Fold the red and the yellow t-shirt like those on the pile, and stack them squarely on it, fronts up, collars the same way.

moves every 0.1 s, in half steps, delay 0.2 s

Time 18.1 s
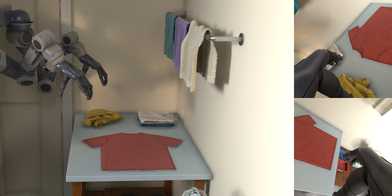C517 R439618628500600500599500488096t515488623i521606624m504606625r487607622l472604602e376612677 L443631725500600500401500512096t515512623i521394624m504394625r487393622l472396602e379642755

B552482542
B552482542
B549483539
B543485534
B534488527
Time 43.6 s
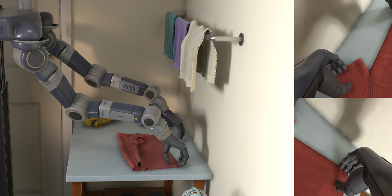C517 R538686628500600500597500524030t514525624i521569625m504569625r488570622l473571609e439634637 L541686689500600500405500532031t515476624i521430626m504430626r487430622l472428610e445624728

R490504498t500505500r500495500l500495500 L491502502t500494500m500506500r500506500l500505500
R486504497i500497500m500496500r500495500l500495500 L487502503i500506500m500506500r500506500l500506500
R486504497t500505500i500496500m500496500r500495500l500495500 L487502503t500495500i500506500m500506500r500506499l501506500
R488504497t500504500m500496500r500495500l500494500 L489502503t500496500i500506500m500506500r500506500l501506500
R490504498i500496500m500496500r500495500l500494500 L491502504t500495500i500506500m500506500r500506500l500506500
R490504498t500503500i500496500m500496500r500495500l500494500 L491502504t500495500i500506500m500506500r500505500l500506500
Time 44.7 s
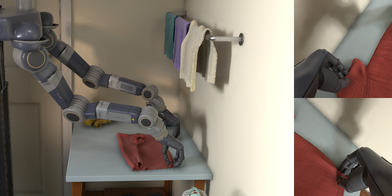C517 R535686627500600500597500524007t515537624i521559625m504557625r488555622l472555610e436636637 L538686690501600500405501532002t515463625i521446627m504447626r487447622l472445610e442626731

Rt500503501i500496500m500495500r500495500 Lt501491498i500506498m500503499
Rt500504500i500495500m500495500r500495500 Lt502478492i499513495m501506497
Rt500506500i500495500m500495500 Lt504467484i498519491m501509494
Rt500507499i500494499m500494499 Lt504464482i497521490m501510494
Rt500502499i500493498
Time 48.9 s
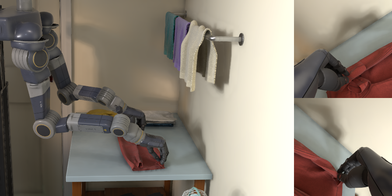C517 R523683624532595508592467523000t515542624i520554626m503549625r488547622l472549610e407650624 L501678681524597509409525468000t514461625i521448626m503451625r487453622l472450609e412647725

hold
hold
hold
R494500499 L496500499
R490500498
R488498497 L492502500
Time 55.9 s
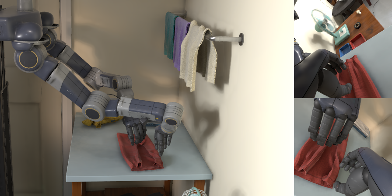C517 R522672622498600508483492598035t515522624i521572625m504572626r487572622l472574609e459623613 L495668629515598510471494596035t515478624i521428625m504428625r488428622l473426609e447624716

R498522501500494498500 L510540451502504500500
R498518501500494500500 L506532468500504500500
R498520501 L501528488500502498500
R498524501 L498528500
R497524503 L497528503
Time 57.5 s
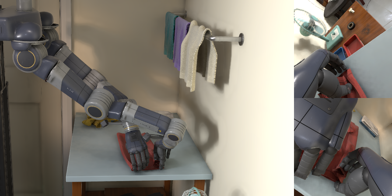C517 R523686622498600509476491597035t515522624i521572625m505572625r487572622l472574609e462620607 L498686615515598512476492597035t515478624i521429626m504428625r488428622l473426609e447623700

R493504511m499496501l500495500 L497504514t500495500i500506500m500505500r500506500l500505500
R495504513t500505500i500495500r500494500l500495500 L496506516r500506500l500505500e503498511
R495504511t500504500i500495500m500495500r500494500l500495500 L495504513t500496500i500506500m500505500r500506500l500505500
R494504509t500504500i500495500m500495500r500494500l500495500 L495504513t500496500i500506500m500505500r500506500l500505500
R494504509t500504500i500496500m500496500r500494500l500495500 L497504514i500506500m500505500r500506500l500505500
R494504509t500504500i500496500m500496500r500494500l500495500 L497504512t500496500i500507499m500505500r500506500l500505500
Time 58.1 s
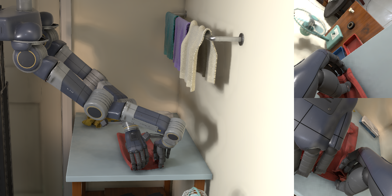C517 R522686624498600509476491597023t515527624i521565625m504565625r487564622l472567609e461621609 L498686617515598512476492597023t515473624i521435626m504434625r488436622l473433609e447624703

R496504507t500504500i500496500m500496500r500494500l500495500 L496504509t500496500i501507499m500505500r500506500l500505500
R497504505t500504500i500497501m500496501r500494500l500495500 L496504507t500496500i501507499m500505500r500506500l500505500
R495504503t500505500i500497501m500496501r500494500l500495500 Lt500496500i500505500m500505500r500506499l500505500
R495506503t500505500i500495500m500496500r500494500l500495500 Lt500495500i500505500m500505500r500506499l500505500
Rt500506500i500494500m500495500r500494500l500495500 Lt500495500i500505500m500505500r500506500l500505500
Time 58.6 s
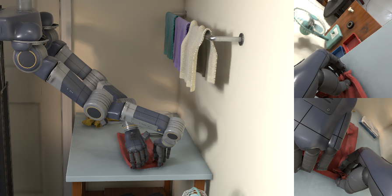C517 R522686625498600509476491597012t515532625i521559625m504559625r487556622l472560609e461622610 L497686618515598512476492597012t515468624i521442625m504441625r488444622l472440609e447624704

Rt499507500i500493500m500495500r500495499l501494500 Lt501494500i500506500m500506500l500505500
Rt499508499i500499499m500495500l501494500 L499504504t501493500i500507499m500506500r500503500l500505500
Rm500494500 Lt501492499i500508498m500506499l500505500
Rt500504498m500494499r500499500l500497500 Lt501489497i499508497m501504498
Rt500511497i499492498m500498498 Lt503475491i498514494m501508496
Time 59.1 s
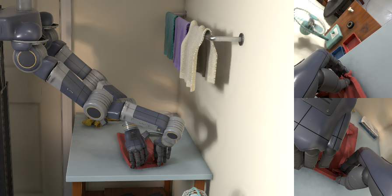C517 R522685626498600509476491597004t515536626i521556627m504553626r487547621l473551609e461622610 L497686618515598512476492597003t514465626i522447626m503448627r488452622l472449609e447624704

Rt502523491i499485496m501495496 L499504504t504465484i497520491m501511494
Rt503534485i498480493m501492495 Lt505463482i497521490m501512494
Rt504535483i498479491m501491495
hold
hold
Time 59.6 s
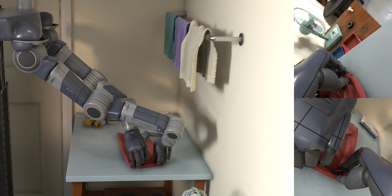C517 R522685626498600509476491597000t514539625i518555626m504552626r487547621l472549609e461622610 L497686619515598512476491597000t514462625i522449626m503449627r488453622l472451609e447624704

Rt504534483m500490495
hold
R493496504 L497490505
R494472509496500501500 L497468512496500499500
R494452517494500499500i497479491 L496450517494500499500
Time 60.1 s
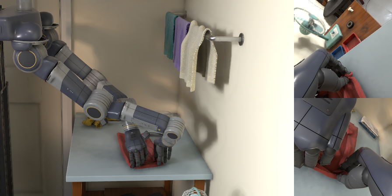C517 R522685626498600509477491597000t516540625i522555626m503552625r487547621l472549609e460622611 L497686619515598512476491597000t513461625i522449626m504449627r488453622l472451609e447624705

R490444522492500498500 L493444521494500499500
R490444524492500498500 L492444525494500499500
R493444527494500499500 L491446527494500499500
R492448531494500499500t504533483e498492531 L491448529494500499500
R492452533494500499500e498492532 L492452533494500500500
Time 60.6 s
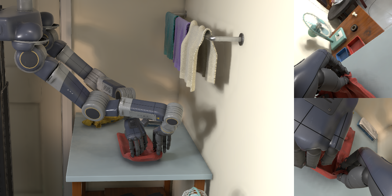C517 R521672630500600503477497597000t516541624i524554627m503551625r487547621l472549609e457625619 L496672624516598507476497597000t513461624i522449626m504449627r488453622l472451609e447625714

R491454535494500499500 L491454537494500500500
R490454539494500499500m502490495 L488456538494500499500
R490456541494500499500 L488458540494500499500e490500541
R489462543494500499500 L489462543494500499500
R489466545494500499500 L489464545494502499500
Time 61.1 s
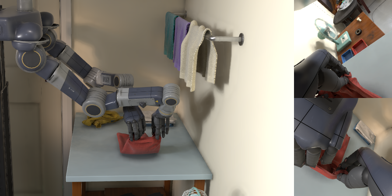C517 R519659640501600497477503597000t516542624i524554627m504552626r487547621l472549609e456624627 L494659633518598501476503597000t513461624i522449626m504449627r488453622l472451609e444626725

R488468547494500500500 L488468547494502499500
R488472548494500500500 L488474548494500499500
R487476550494500499500 L486478548494500500500
R487480550495500497500 L487482550494500499500
R489486551494500499500 L487486550496500499500
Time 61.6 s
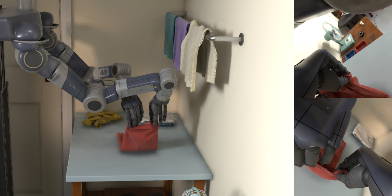C517 R517651651501600492477508597000t516542624i525554627m505552626r487547621l472549609e454622633 L492651644519598496477509597000t513461624i522449626m504449627r488453622l472451609e439628734

R489492551494500499500 L487490550496500499500e467510533
R487496550494500499500 L487494550494500499500e463512532
R487498550494500499500 L485500550494500499500
R487502550494500499500 L485504550494500500500
R488508548495500497500 L488508548494500499500
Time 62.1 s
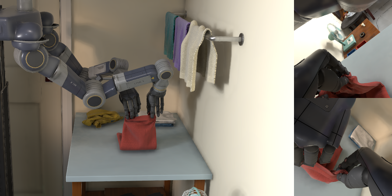C517 R514648665503599486477515596000t516542624i525554627m505552626r487547621l472549609e452620640 L489648658521597490477515596000t513461624i522449626m504449627r488453622l472451609e429632743

R488514547495500497500 L488514547496500499500
R488518547494500499500 L486518546496500499500
R489520545494500499500 L487522544494500499500
R490524541495500497500 L489526543494500500500
R490528539497500497500 L490530539494500500500
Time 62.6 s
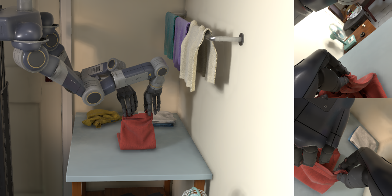C517 R511652680505598479477521595000t516542624i525554627m505552626r487547621l472549609e449619645 L485652673522596484477521595000t513461624i522449626m504449627r488453622l472451609e411639746

R491532535496498499500 L491532537496500499500e458514495
R492536533494500499500 L490536532496500499500e460512494
R492538531494500499500 L490540531494500499500
R491540529495500497500 L491542529494500499500
R492544525495500497500 L492544525496500499500
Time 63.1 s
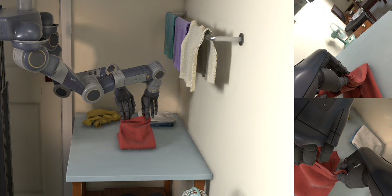C517 R509661691506596474477527594000t516542624i525554627m505552626r487547621l472549609e448617648 L483661684523595478477527593000t513461624i522449626m504449627r488453622l472451609e399644743

R493546521494500499500 L493546521496502499500
R496546517496500499500 L494548517494502499500
R497548514497500497500 L495550513494500499500
R496538507497500497500 L496538509
R498516501 L497516503
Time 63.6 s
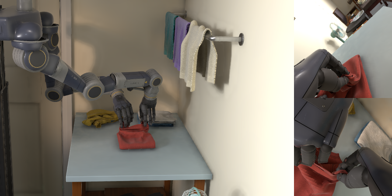C517 R508673697507595469478532592000t516542624i525554627m505552626r487547621l472549609e449615649 L481672690524593473478532592000t513461624i522449626m504449627r488453622l472451609e392647738

L498502500500500500500
L499498498
hold
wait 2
R497498495
hold
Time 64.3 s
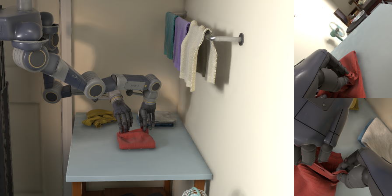C517 R508678698508594467478534592000t516542624i525554627m505552626r487547621l472549609e450614649 L481678691525593472478534591000t513461624i522449626m504449627r488453622l472451609e391648736

hold
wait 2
R496500501 L498502501
R494504507 L496504507
R495508513 L495508513
R494510515 L494512517
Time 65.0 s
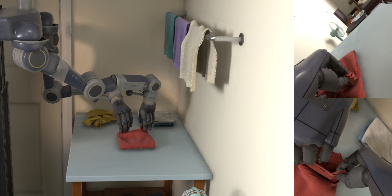C517 R507678699508594467478534592000t516542624i525554627m505552626r487547621l472549609e449614650 L481678692525593472478534592000t513461624i522449626m504449627r488453622l472451609e390648736

R494510515500500500500 L494514517
R492510515 L492512515
R493506511 L495508513500500500500e496498507
R493504504 L496506509e499496510
R494502500
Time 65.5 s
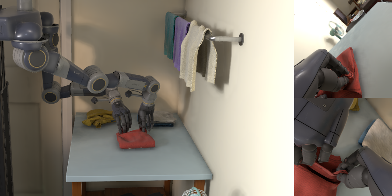C517 R506681703508594467478534591000t516542624i525554627m505552626r487547621l472549609e452608651 L480681696525593471478534591000t513460624i522448626m504449627r488453622l472451609e389648735

L498500500
hold
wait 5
Rt503528486i495483492m500493496r500503501l499503500 L497500503t505471487i497517493m501508495r499497501l499497501
Rt500507496i497499498m499507499r499511501l498510502 L496500507t503492496i499497500m500493499r499489501l497488502
Rt499482500i499518499m499520500r499526502l497525501 Lt502516500i500478501m500482500r499471502l499475501
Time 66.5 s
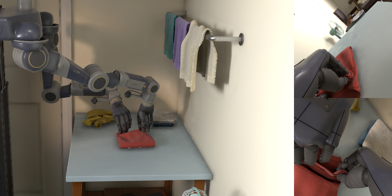C517 R506682704508594467478534591000t516542624i525554627m505552626r487547621l472549609e453606651 L480682697525593471478534591000t513460624i522448626m504449627r488453622l472451609e389648736

Rt500474501i499522499m499524500r500527501l501524500 Lt501527501i498474501m500478500r500473500l501475500
Rt501469501i498521499m500519500r501517499l502521498 Lt501529501i498475497m501483499r501481499l502483499
Rt500484500i499512499m500511500r501508498 Lt500515500i498487497m500488499r501492498l502491499
Ri500504500m500504500r501505499l501506499 Li499496498l501494499
Rt499500500 L496498499l501496499
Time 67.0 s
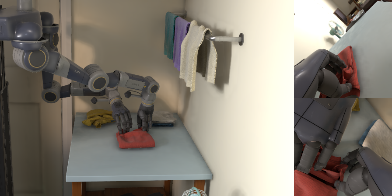C517 R506682704508594467478534591041t515520625i521576626m504575625r487575623l471576610e453606651 L479682699525593471478534591041t515482625i522425627m504427626r487424623l471424610e389648736

Rt500501500 Lt500499500i500501501
hold
hold
hold
hold
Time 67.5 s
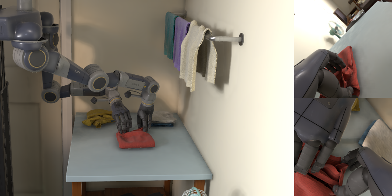C517 R506682704508594467478534591050t515514624i521580626m504579625r488579622l472582609e453606651 L479682699525593471478534591050t515486624i521421626m504421625r488420622l473418609e388648736

R497480495508500500500 L498480500502500500500
R498458493514502502500 L498460501505500503500
R495438486519506505500 L495446503507502504500
R500422477523510506500e472536497 L492440506509502504500
R503424455522514503500 L489450510509500506500
R508434436518518503500 L489462510509500506500
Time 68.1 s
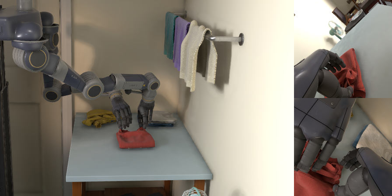C517 R506672703505598478481522596050t515514624i521580626m504579625r488579622l472582609e445618650 L479673700522594475478530593050t515486624i521421626m504421625r488420622l473418609e391646741

R510444422514518503500 L489470510507500504500
R511450416512520503500 L490474508507500504500
R506462419510524502500 L492478506505500505500
R503472422506526501500 L495482503503502503500
R497478423504530501500 L496486501503502503500
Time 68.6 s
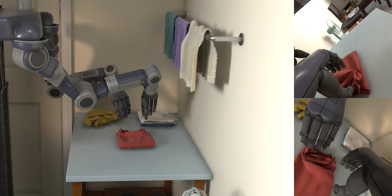C517 R508655685501600494498506600050t515514624i521580626m504579625r488579622l472582609e441627645 L476664703517597483477521595050t515486624i521421626m504421625r488420622l473418609e393643747

R492480419504532501500e481524487 L496488501503500503500
R489480415502532499500e481522487 L496488501503500503500
R485482412500532498500e482522483 L494488500503500503500
R482486409502532500500e485522480 L494490499503500503500
R482488409502532500500e487520480 L496490499504500501500
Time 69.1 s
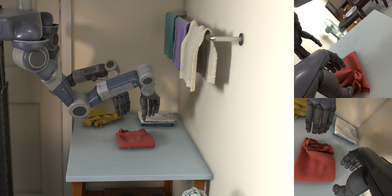C517 R507649663501600498527502596050t515514624i521580626m504579625r488579622l472582609e436634640 L475660704514598485477518596050t515486624i521421626m504421625r488420622l473418609e395641749

R481490413502532500500 L498492500504500501500
R480494416502532500500 L498492500503500503500
R478496416500534500500 L499494498503500503500
R474498415500534500500 L499494498504502501500
R470500416500532500500 L499494498504502501500e509490513
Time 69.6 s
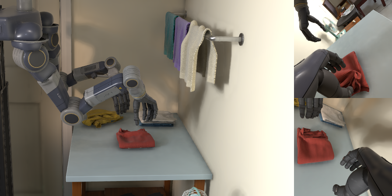C517 R502647639501600500556500583050t515514624i521580626m504579625r488579622l472582609e431640634 L475658704512599489476514596050t515486624i521421626m504421625r488420622l473418609e397640751

R469500420500532500500 L499494498504500501500e507490512
R468500424500532500500e485512488 L499496498504500501500
R466500430500532502500 L498496500504500501500
R470500447500526502500
R478500465500518500500 L499498498502500500500
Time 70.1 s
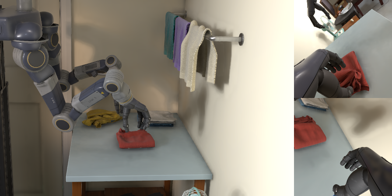C517 R494647616501600500579499561050t515514624i521580626m504579625r488579622l472582609e426644629 L475657704511599492477510597050t515486624i521421626m504421625r488420622l473418609e399638754

R488500482
R495498495500502500500
hold
hold
hold
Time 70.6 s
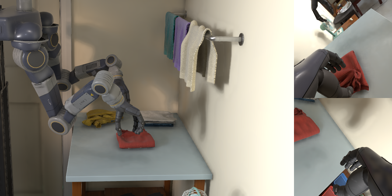C517 R490647610501600501586499552050t515514624i521580626m504579625r488579622l472582609e424645628 L475657704510599493477509597050t515486624i521421626m504421625r488420622l473418609e399638754

hold
R500500500
hold
hold
R498500500
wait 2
L508500484502500500500t500495500i500505500m500505500r500505500l500508500
L519502466505500503500l500510500
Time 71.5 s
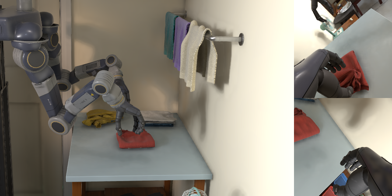C517 R490647610501600500585499552050t515514624i521580626m504579625r488579622l472582609e424645628 L475657704510599493477509597050t515486624i521421626m504421625r488420622l473418609e399638754

L529506452507500504500t500495500i500506500m500505500r500505500l500504500
L536508439509502506500t500496500i500506500m500505500r500505500l500503500
L540510434511502507500t500496500m500505500r500505500
L540512434511502507500t500496500
L541516436511500507500t500498500i500503500m500501500
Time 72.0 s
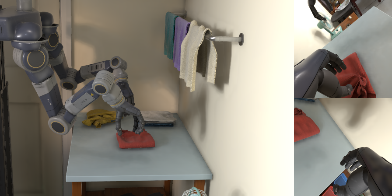C517 R490647610501600500586499552050t515514624i521580626m504579625r488579622l472582609e424645628 L481658694506600498477503597038t515480624i521428626m504427625r488427622l472426609e411635754

L541522438511500507500t500492498i500505498m500502499e576468470
L538528441511502507500t500499500i500500499m501500500
L537536445509502504500i500498500m501500500
L535544451508500502500m500499500
L531550458508500500500
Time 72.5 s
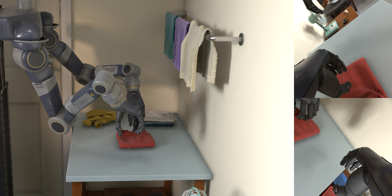C517 R490647610501600500586499552050t515514624i521580626m504579625r488579622l472582609e424645628 L492664677498600509479490597026t516473623i521434624m504431625r488430622l472428609e433626746

L521546472508500500500
L510538484506500500500
L504534493
L500534498
L498532501
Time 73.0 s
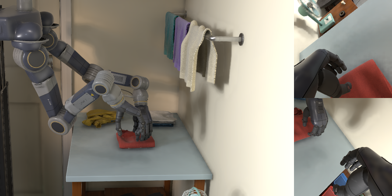C517 R490647610500600500586499552050t515514624i521580626m504579625r488579622l472582609e424645628 L500677668496598517479482596030t515476624i521431625m504430625r488430622l472428609e441625735

L498526501
L498520501
L498514500
L498508500
L498504500
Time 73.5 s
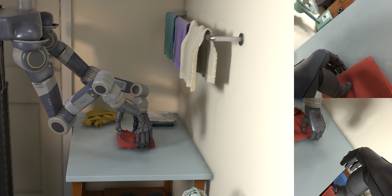C517 R490647610501600500586499552050t515514624i521580626m504579625r488579622l472582609e424645628 L500685668497598517479482596030t515476624i521431625m504430625r488430622l472428609e440627733

Lt499500500
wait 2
Lt500499500i501499500
hold
L497502503506500501500t500495500i500504500m500504500r500505500l500505500
L497504505517500504500i500503500e523480491
L497504505526500504500t500495500i500504500m500504500r500505500l500505500
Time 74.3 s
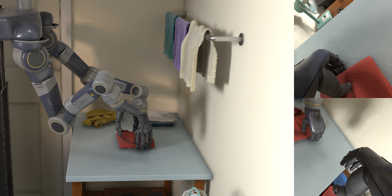C517 R490647610500600500585499552050t515514624i521580626m504579625r488579622l472582609e424645628 L500686667497598518479482596030t515476624i521431625m504430625r488430622l472428609e440627733

L498504508524500504500t500495500i500503501m500504501r500505500l500505500
L498504508521500505500t500495500i500503501m500504501r500505500l500505500
L496504509519500505500t500495500i500503501m500505500r500505500l500506500
L496506507517500504500t500495500i500505500m500506500r500505500l500506500
L496504507516498502500t500494500i500505500m500506500r500505500l500506500
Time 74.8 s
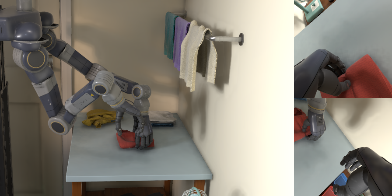C517 R490647610501600500586499552050t515514624i521580626m504579625r488579622l472582609e424645628 L500685669493593536481463591016t515470625i521439625m504437626r488439622l472437609e446622729

L496502507512498501500t500494500i500505500m500505500r500506500l500506500
L497502505508500502500t500492499i500505500m500506500r500506500l501506500
Lt500491499i500506500m500506500r500506500l501506500
Lt500496499i500506500m500506500r500506500l500506500
Li500507499m500506500r500505499
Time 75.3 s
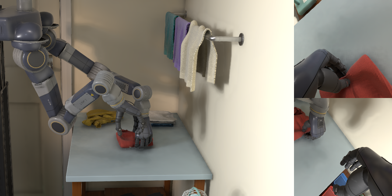C517 R490647610501600500585499552050t515514624i521580626m504579625r488579622l472582609e424645628 L500686670490588546481453586004t515465626i521446626m504447626r488448622l472447610e449619725

Lt501488497m500503498
Lt502474491i499511495m501505496
Lt504463484i498517492m501507495r500501500
Lt504462482i497519491m501509495
hold
